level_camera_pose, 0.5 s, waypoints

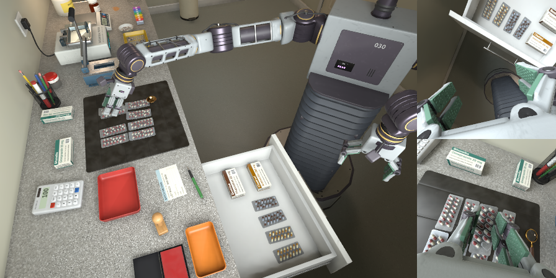R -384 705 717, -52 84 -15, -30 -2 95, 33. L 451 658 416, 0 100 0, -88 0 47, 112. Camera 940, -1 78 62, 100 1 0
R404676429448584485470498595033 L613665354500600500412500547112

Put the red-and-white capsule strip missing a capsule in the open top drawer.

R444677401448584485470499595031
